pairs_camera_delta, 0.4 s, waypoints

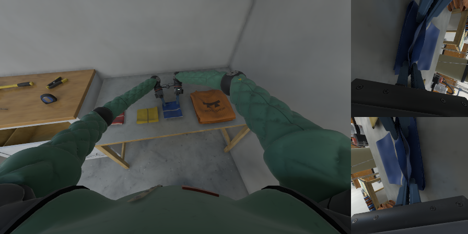R 16 -119 990, -3 99 16, -12 -16 98, 4. L -90 -101 986, 37 92 16, 11 12 -99, 8. Base. Head 0 53. Camera 1555, 0 -60 -80

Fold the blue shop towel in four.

R: position x=+1 y=+1 z=-5 rotation rx=-0.1 ry=+0.0 rz=+0.0 grip=+14 | L: position x=+1 y=+1 z=-5 rotation rx=-0.1 ry=+0.1 rz=-0.1 grip=+8 | base forward=+0 left=+0 turn_left=+0.0 | head pan=-0.1 tilt=+0.0
